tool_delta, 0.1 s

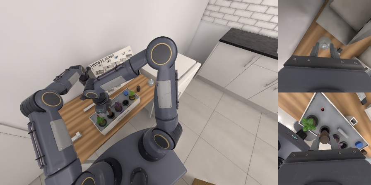R -200 544 257, 1 100 0, -4 0 100, 34. L -390 622 514, 5 98 20, 98 0 -22, 36. Base. Camera 710, 0 81 59, 100 0 0

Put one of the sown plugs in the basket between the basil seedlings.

R500500525500500500495 L500500500 B500500500
